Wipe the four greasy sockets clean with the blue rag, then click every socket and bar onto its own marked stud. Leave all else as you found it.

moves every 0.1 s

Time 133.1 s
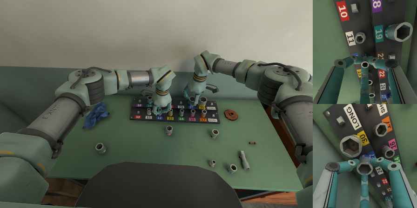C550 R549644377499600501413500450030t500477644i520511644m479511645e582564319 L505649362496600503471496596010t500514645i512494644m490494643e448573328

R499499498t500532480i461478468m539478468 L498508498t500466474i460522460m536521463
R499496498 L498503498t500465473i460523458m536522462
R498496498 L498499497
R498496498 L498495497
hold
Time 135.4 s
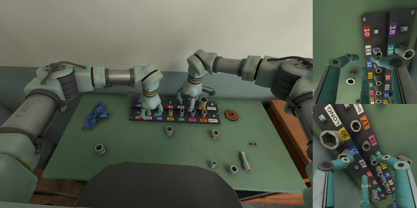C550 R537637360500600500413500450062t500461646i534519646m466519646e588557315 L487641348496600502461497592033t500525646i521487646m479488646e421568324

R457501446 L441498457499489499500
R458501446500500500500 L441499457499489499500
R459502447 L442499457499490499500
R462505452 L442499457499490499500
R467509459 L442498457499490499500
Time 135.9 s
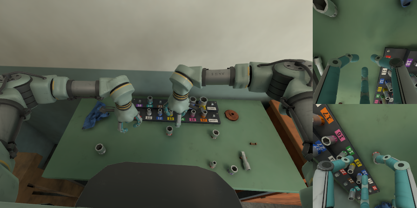C550 R522638341500600500413500450062t500461646i534519646m466519646e585559317 L466641333498600501449498586033t500525646i521487646m479488646e401569315

R478514472 L442498457499489499500
R489515484 L443499457499489499500
R497511494 L444499458500490499500
R501506498 L448499461500491500500
L460501469500493500500
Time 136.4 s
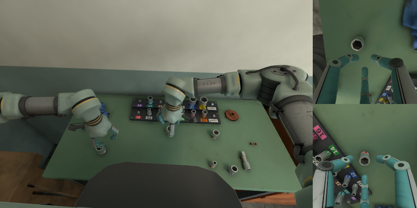C550 R516643335500600500413500450062t500461646i534519646m466519646e582564317 L443641317500600500437500578033t500525646i521487646m479488646e378568296

L473504478499495500500
L486505488
hold
hold
hold
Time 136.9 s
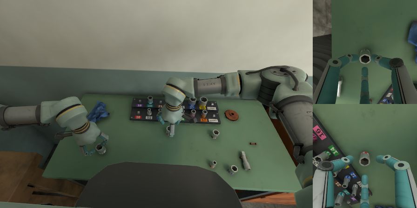C550 R516643335500600500413500450062t500461646i534519646m466519646e582564317 L436643312500600499434501575033t500525646i521487646m479488646e372568288

hold
hold
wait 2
R502499500 L503498500
hold
hold
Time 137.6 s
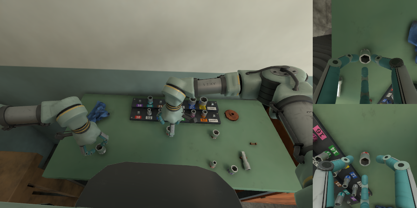C550 R517643335500600500413500450062t500461646i534519646m466519646e582564317 L437643312500600499434501575033t500525646i521487646m479488646e372568289

hold
hold
R501507498t500503500i497498500m504498500 L503508499t500505500i505498500m495498500
R501515498t500511500i490494500m510494500 L505516500t500508500i507496500m492496500
R501520498m510494500 L506522500501500500500
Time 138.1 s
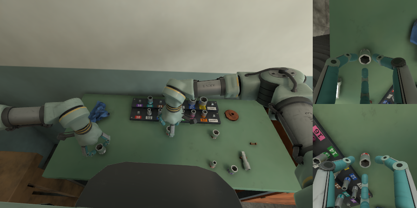C550 R517646335500600500413500450050t500467646i529516647m471516647e582565317 L437646312500600499434501575044t500530646i526485646m474485646e373569289

R501519499t500511500i490494500m510494500 L504520500
R501513499t500511500i490494500m510495500 L502513500
R501507499t500509497i488493495m512493495 L501507499501499500500
R500502498t500501500i498499500m502499500
Rt500504499i492496497m508496497
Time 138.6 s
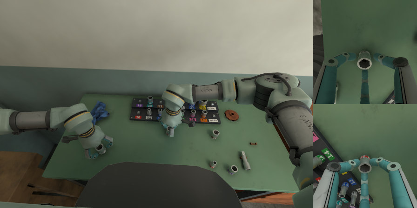C550 R517650335500600500413500450029t500477645i520510646m480510646e581569317 L438651312500600501433500574050t500533646i528484646m471484646e374572290

Rt500519492i476488487m524487487
Rt500532481i461479469m539479469
Rt500535475i458477460m543477460
Rt500532479i460478465m540478465
Rt500529481i462479468m538479468
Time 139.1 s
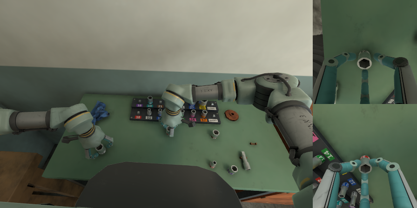C550 R517651335500600500413500450024t500481644i518510645m482510645e581569317 L438651312500600501433500574050t500533646i528484646m471484646e374573290

Rt500527483i463480470m537479470
hold
Rt500527484
Ri464480471m537480470
hold
Lt500492500i494504500m507504500
Lt500489500i491505500m510505500
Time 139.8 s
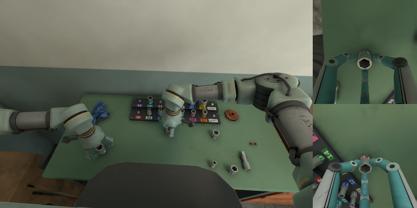C550 R517650335500600500413500450024t500481645i518510645m482510645e581569317 L438651312500600501433500574044t500529646i526485646m474485646e374573290

Rt500526484m536480471 Lt500490500i491505500m510505500
Lt500496498i494503498m506503498
Lt500483492i479512489m520512489
Lt500471483i465521474m533519475
Lt500470482i465522472m534519473
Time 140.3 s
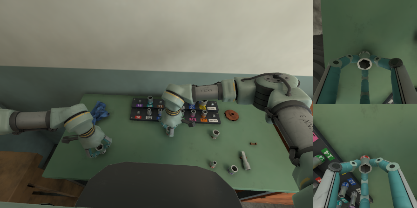C550 R517650335500600500413500450024t500481644i518510645m482510645e581569317 L438651312500600501433500574027t500522645i519488645m482490644e374573289

Lt500476487i471519480m527515482
Lt500477488i473518481m526514483
hold
Li473519481
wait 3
R501491499 L501490500
R501481500 L504481503500497500500
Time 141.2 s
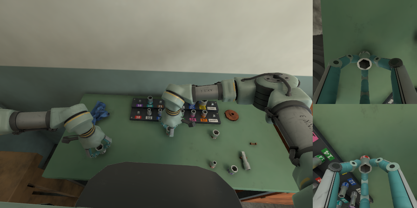C550 R517650335500600500413500450024t500481644i518510645m482510645e581569317 L438650312500600500433500574027t500521645i519488645m483490644e374572290

R502466509i464481471m537481471 L515473518500485500500e512491519
R503457520 L528471535500472501500t500478488i473519481m525514484
R505462540 L539471551500461501500t500476487i471520479m527515482
R507475556500500501500 L545471560500455501500t500473484i468522474m530517478
R508488567 L548472563500452500500t500470481i465524469m534519473
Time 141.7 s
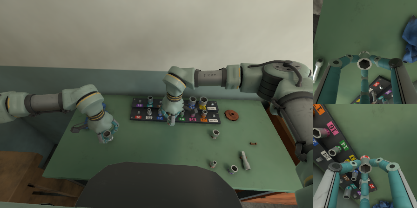C550 R518638345500600500413500450024t500481644i518510645m482510645e580560319 L448640326499600500411499546027t500521645i519488645m483490644e384571302

R508493571 L548472563500451500500t500468480i463525467m535520471
R508495570500500501500 L547473560500453500500
R507495565 L544474556501456500500
R506499551 L536479544501464500500
R505502534 L526484532501473500500
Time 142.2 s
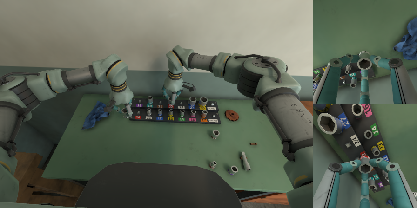C550 R520636372499600499413498450024t500481644i518510645m482510645e566560321 L466631350499600499401499484026t500521645i519488645m483490644e404571316

R504503517 L514490517
L507494507501493500500t500469481i464525468m534520473
R501499500
hold
hold
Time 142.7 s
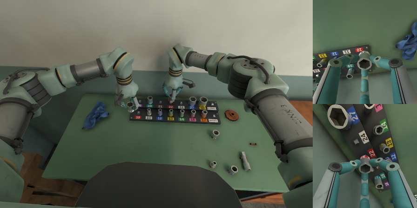C550 R521637377499600499413498450024t500481644i518510645m482510645e562561321 L469628355499600500404499471026t500521645i519488645m483490644e409570319

hold
R501503498500500501500
R501508498500501501500
R501513498t500525485i463482471m537481470
R501514498
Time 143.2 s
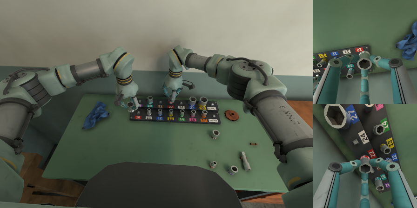C550 R521640377498600499413498451024t500481644i518510645m482510645e562563321 L469629355499600500404499471026t500521645i519488645m483490644e409570319

R501515498
R501515498
R501516498
R501518498t500526485i463481471m538481469
R501517498499500500500t500528482i463479470m537479469
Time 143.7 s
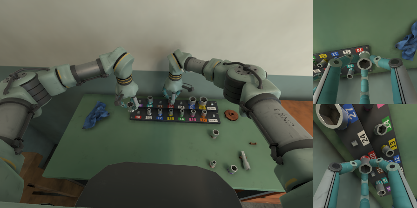C550 R521644378498600500413498451024t500482644i518510645m482510645e560566322 L469628355499600500404499471026t500521645i519488645m483490644e409570320

R500513498t500529482i462478469m537478469
R501509498t500529481i461478468m538478468 Li464526468m533519474
R501504498
R501500498 L500499501
R501497498
